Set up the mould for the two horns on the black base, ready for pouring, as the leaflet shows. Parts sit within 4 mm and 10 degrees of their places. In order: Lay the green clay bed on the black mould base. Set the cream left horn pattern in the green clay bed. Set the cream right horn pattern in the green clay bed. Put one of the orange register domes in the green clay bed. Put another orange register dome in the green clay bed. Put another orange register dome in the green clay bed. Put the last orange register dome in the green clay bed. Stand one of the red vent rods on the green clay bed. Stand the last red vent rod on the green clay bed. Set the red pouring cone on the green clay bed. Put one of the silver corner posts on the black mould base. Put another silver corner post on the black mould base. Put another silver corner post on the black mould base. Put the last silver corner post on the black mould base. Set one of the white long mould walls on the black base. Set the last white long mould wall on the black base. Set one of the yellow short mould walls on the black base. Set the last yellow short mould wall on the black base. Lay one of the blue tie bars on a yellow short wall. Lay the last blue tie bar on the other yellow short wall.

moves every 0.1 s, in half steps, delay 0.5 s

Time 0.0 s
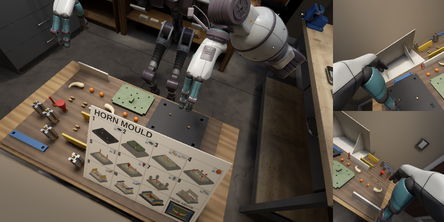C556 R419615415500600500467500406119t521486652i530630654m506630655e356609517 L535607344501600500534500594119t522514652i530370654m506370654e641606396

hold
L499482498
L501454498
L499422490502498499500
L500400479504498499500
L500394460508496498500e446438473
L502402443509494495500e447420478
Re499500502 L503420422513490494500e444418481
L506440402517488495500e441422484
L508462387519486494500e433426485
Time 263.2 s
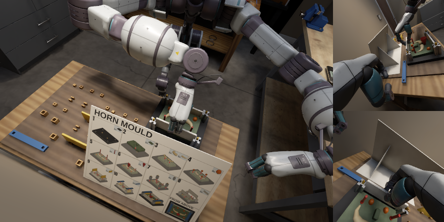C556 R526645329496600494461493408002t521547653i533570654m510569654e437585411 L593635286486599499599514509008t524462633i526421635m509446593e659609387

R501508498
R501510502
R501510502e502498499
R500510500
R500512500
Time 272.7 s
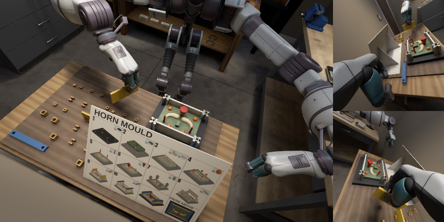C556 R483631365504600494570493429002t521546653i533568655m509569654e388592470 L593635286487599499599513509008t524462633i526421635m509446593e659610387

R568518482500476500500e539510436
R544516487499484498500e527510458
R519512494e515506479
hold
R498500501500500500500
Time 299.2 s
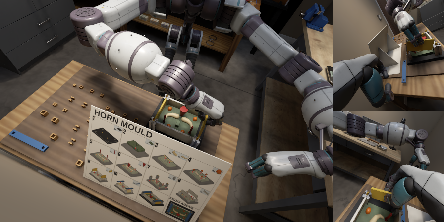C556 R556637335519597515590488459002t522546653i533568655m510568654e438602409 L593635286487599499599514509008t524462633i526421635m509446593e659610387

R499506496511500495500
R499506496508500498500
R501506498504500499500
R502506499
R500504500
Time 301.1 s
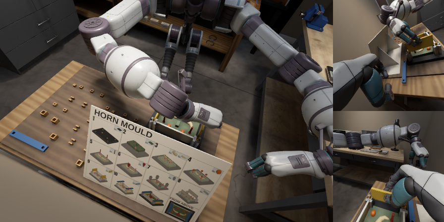C556 R555637334525588539591492460002t522546653i533568655m510568654e445608405 L593635286487599499599514509008t524462633i526421635m509446593e659609387

hold
R500500500501500502500e500490500
hold
hold
R500504500
R500506500
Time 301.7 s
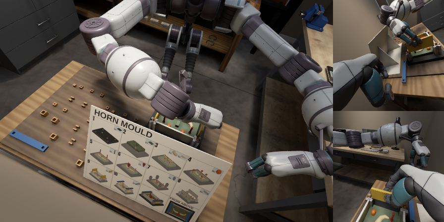C556 R555637334525589539591493460002t522546653i533568655m510568654e445609405 L593635286487599499599514509008t524462633i526421635m509446593e659609387

R500508500
R500508500500502500500
R500510500
R500508500
hold
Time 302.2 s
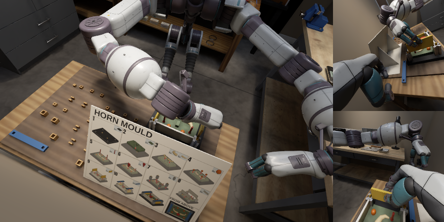C556 R555638334524589540591493460002t522546653i533568655m510568654e445608405 L593635286487599499599514509008t524462633i526421635m509446593e659610387

hold
hold
hold
hold
R501502502
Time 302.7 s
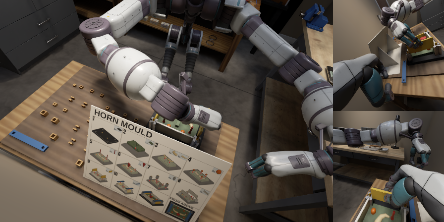C556 R555640334524589539591493459002t522546653i533568655m510568654e445609405 L593635286487599499599514509008t524462633i526421635m509446593e659610387

R501506502
R498510501
R498512501499500498500
R500512500
R500512500
R500512500
R500512500
R500512500
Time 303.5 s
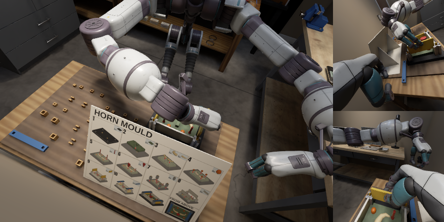C556 R555642334525589539591493459002t522546653i533568655m510568654e445610405 L593635286486599499599514509008t524462633i526421635m509446593e659610387

R500512500
R500512500498500501500
R500512500e498496501
R500510500498500501500
R500510500
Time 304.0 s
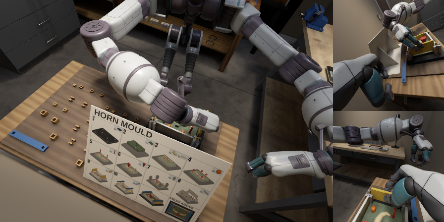C556 R555645334525589539591493459002t522546653i533568655m510568654e445612406 L593635286487599499599514509008t524462633i526421635m509446593e659610387

R500512500499500502500
R500512500
R501512502498500501500
R501512502498500501500
R500512500498500501500
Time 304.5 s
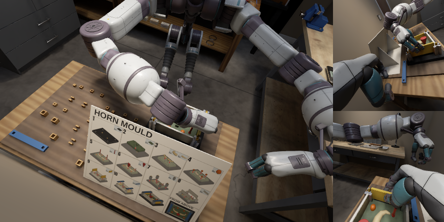C556 R555648334525589538591492459002t522546653i533568655m510568654e444613406 L593635286486599499599514509008t524462633i526421635m509446593e659609387

R500510500498500501500
R501510502494500502500
R501504502490500503500
R501502502489500503500
R501502502489500505500
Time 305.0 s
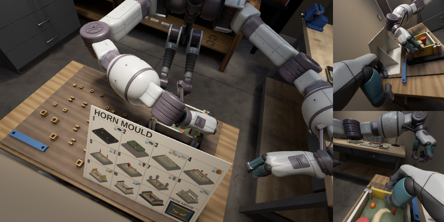C556 R555651335524590537591493459002t522546653i533568655m510568654e444614406 L593635286487599499599514509008t524462633i526421635m509446593e659609387

R501504502491500505500
hold
hold
hold
hold
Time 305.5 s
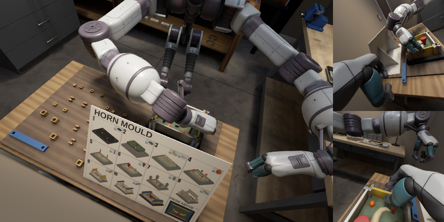C556 R555653335521593530591492460002t522546653i533568655m510568654e442613407 L593635286486599499599514509008t524462633i526421635m509446593e659609387

hold
Rt500511497i499494498m499494498
Rt501500500i500499500m500499500
Rt500499500i500501500m500501500
hold
Rt500500499i500501499m500501499
Rt500499500i500501500m500501500
Rt500496500i500505500m500505500
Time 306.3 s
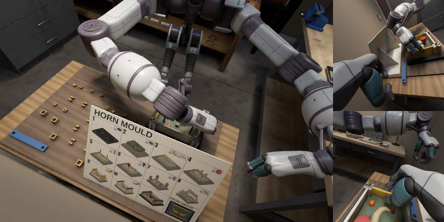C556 R555653335520594529591493460002t522546653i533568655m510569655e442613407 L593635286487599499599514509008t524462633i526421635m509446593e659609387

Rt499495500i500507500m499507500
Ri500505500m499505500
Rt500499500i500502500m499502500
R500492500t500501500
R500482500
R500474500t500497500i500504500m500504500
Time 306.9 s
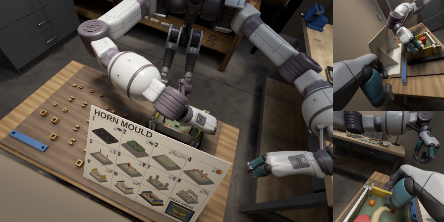C556 R555653335520594528591493460013t522541653i533574655m510574655e442613407 L593635286487599499599514509008t524462633i526421635m509446593e659609387

R500476500t500492500i500508500m500508500e501482498
R500484500t500489500i500511500m500511500
Rt500488500i500512500m500511500
R500500500t500488500i500511500m500511500
Rt500488500i500511500m500511500
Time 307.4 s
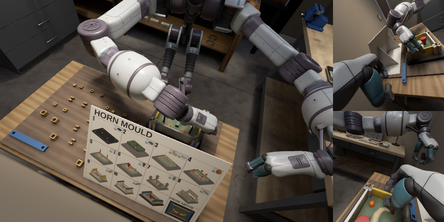C556 R555650335520594528591493460017t522539653i533576655m509577655e442612407 L593635286487599499599514509008t524462633i526421635m509446593e659609387

Rt500488500i500511500m500511500
Rt500488500i500511500m500511500
Rt500491500i500510500m500509500
Rt500491501i499510501m499498498
Rt500487501i495515501m498477486
